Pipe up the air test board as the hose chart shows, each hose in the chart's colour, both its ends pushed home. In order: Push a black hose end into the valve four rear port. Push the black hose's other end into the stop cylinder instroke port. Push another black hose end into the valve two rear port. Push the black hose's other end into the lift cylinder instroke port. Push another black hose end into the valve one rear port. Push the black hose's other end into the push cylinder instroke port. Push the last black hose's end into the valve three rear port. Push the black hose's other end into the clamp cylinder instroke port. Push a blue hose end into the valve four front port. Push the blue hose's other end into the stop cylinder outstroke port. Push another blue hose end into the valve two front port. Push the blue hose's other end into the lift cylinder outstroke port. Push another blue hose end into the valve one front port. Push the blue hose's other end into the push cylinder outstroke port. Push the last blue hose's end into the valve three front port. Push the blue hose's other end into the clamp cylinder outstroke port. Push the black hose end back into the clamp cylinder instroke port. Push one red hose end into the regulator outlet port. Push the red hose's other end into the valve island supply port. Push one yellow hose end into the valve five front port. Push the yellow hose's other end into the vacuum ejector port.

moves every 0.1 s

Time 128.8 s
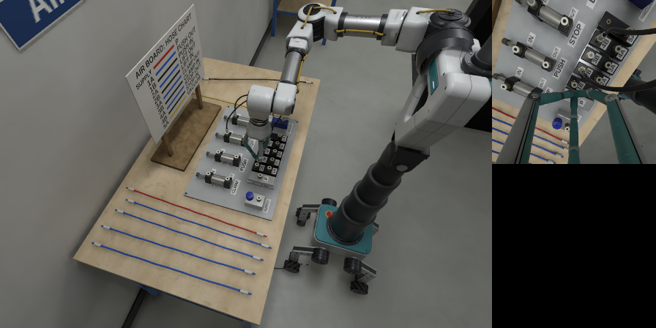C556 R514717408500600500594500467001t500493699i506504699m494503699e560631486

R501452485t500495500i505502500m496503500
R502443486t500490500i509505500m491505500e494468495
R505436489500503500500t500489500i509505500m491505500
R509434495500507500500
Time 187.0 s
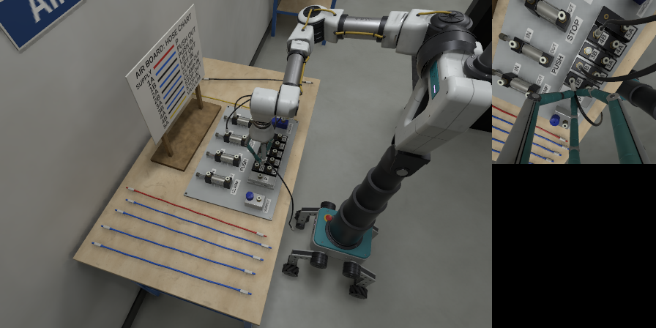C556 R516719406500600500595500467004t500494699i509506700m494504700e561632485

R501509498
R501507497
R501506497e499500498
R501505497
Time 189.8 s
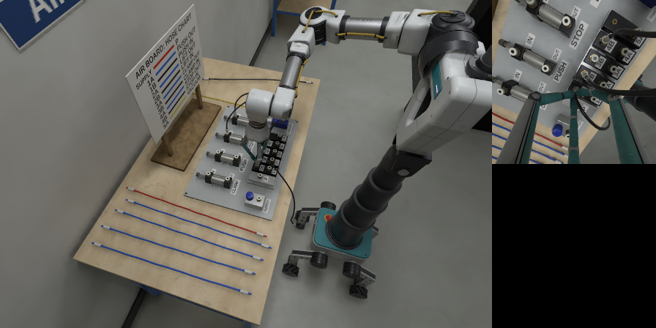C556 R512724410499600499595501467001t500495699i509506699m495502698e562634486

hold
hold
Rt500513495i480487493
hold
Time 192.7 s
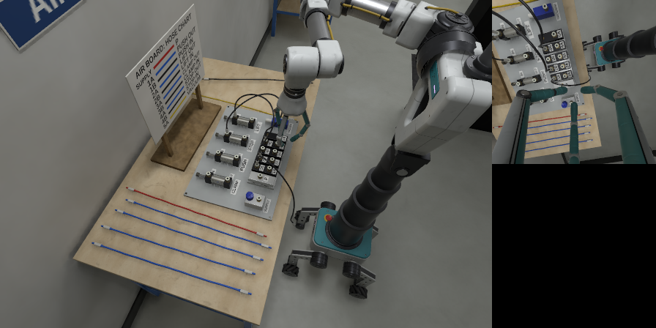C556 R538682399499600501544501410030t500479699i518511699m482511699e560608487

R556548491501547498500t500503500i496497499m504497499
R552556499502548497500t500499501i501501501m499501501
R549562504504549495500
R547564506505549494500m498501500
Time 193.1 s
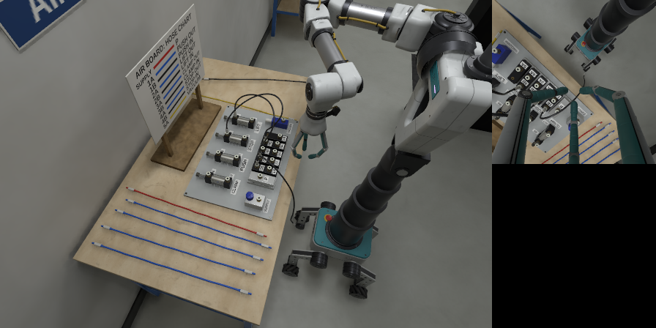C556 R556700398503600503490503401028t500479700i517510700m483510700e560619486

R544566506506548494500
R540566505507547497500t500501500i499499500m501499500e509551499
R532567503505545502500t500506498i494496498m507496498
R524568500503542508500t500502500i499499500m501499500
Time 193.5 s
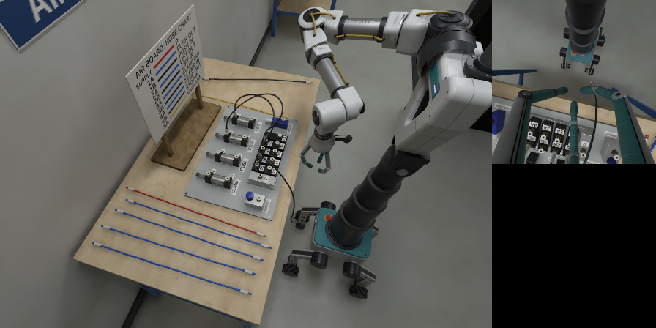C556 R571723400510599506439511422024t500481699i516509699m484509699e562637486

R516569497500540513500
R511569495498539517500
R507568494497537518500
R506566493496535518500e540562496
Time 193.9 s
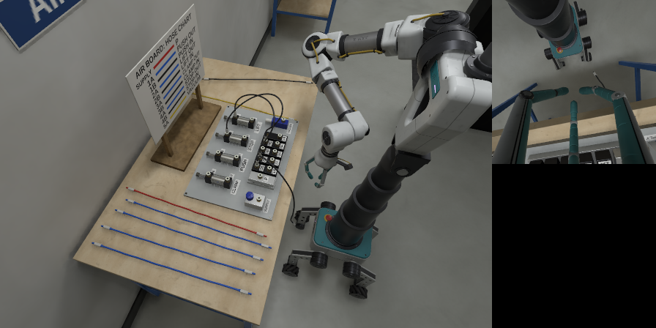C556 R574744399498600504412501453025t500481700i516509700m484509699e572659485

R504559494497531515500e536553493
R503550494498527512500e531543491
R501535496499519508500
R500521497499511505500
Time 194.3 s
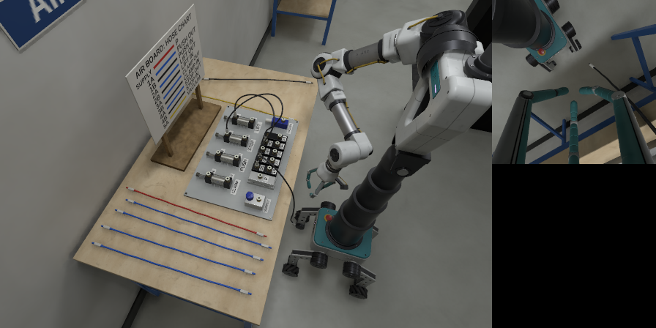C556 R574765397483598505402484490025t500481700i516509700m483509699e583675482

R500510498499505502500
hold
hold
hold
hold
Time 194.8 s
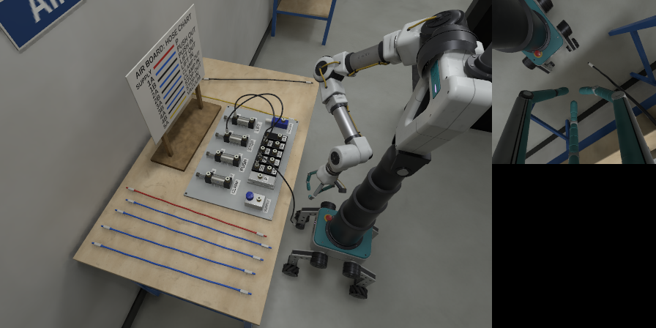C556 R574768397482598505402482494025t500481700i516509700m483509699e585677482

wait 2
R496507492500501500500
R490515483500502499500
R483527471499504498500
R478534464499505498500e493515463
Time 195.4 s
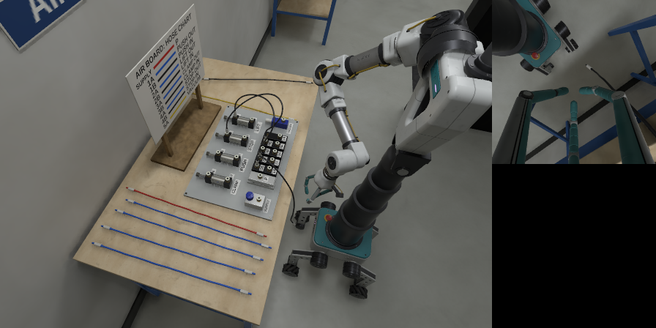C556 R571773393483598505401483497025t500481700i516509700m483509699e584680477

R477541461498505498500e494516459
R477542462498504498500e496515459
R482540470498503498500e501514466
R487534480499502499500e504511474
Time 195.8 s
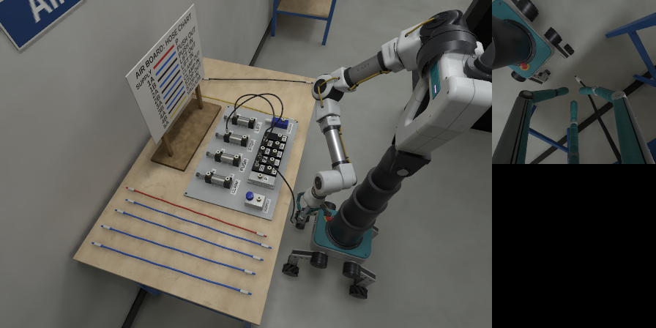C556 R564787380486599505401486502025t500481700i516509700m483509699e582685462

R493524489e504508485
R497515495e503504493
R499507498
hold
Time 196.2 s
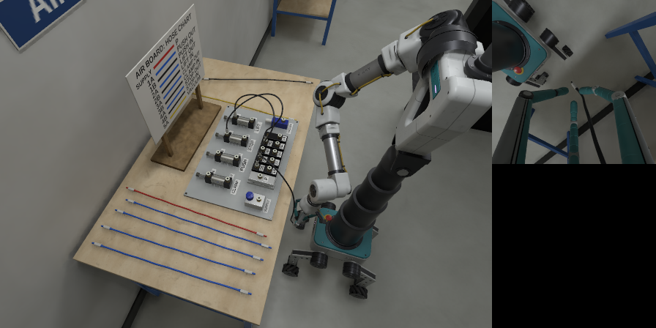C556 R562794378487599505401487503025t500481700i516509700m483509699e583687458

hold
hold
hold
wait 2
R498505500
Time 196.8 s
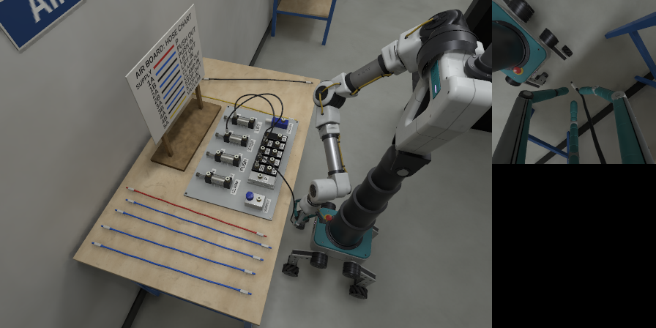C556 R562794378487599504401486503025t500481700i516509700m483509699e583687458

R496511500
R492519501
R490523501
R489524502
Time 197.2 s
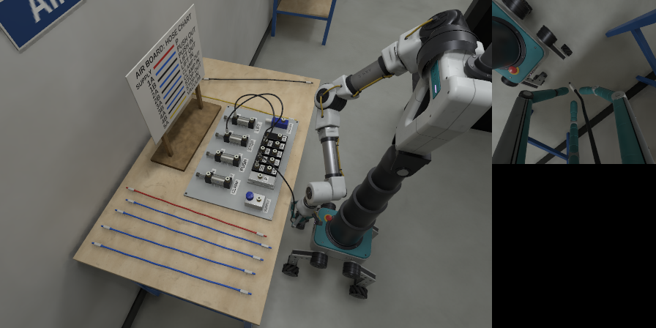C556 R559801379487599505401487503025t500481700i516509700m483509699e584688456

R491522501t500503500i497498500m502499500
R494516500t500503499i496498499m503499499
R496510500t500505498i494497498m506497498e499501496
Rt500501500i499500500m499500500
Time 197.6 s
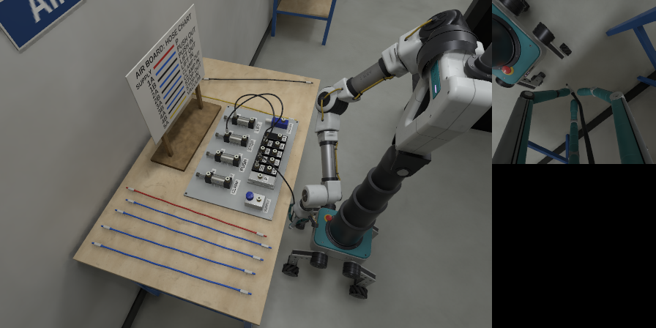C556 R557806379487599504401486503016t500485698i512507698m488507698e585690453

R499502500t500503500i496498499m503498500
Rm502499500
Rt500503501i499499501m502499501
Rt500503500i499499501m502499501
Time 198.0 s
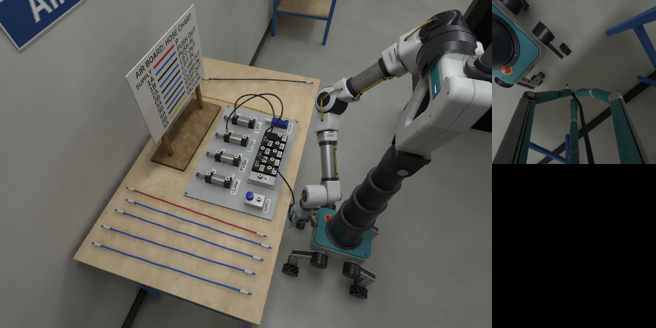C556 R556806379487599504401486503011t500487699i509506698m489506699e585690453

R500499499t500504500i498499501m502499501
Rt500505500i496498500m504498500
Ri496498500m504498500
Rt500504500i496497500m505497500
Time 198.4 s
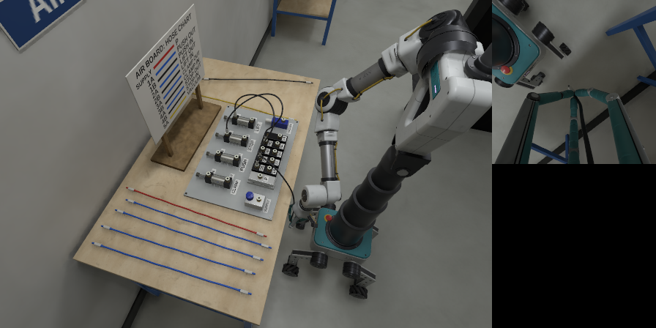C556 R556806379487599504401486503005t500493699i508504700m491505700e585690453

Rt500499500i495497500m505497500
Rt500498500i498500499m507497499
Rm508496499
Rm504499499
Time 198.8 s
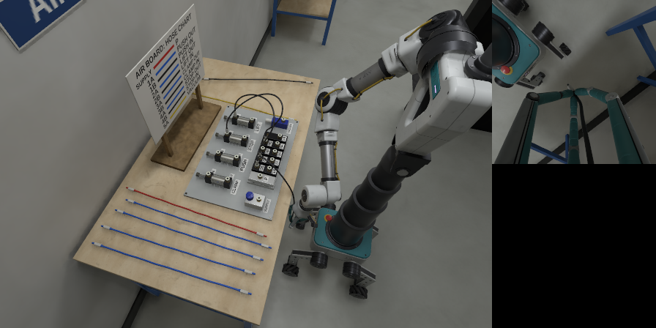C556 R556806379487599504401486503005t500491700i510503701m494503701e585690453

Rt500505499i490496497m508496497
Rt500505498m507496496
hold
Ri490497497
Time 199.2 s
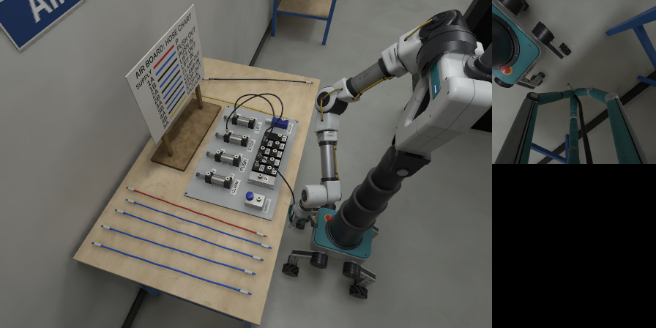C556 R556806379486599504401486503003t500493699i509503700m493503701e585690453

Rm508496497
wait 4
R501500500
hold
hold
hold
R504486499500499500500
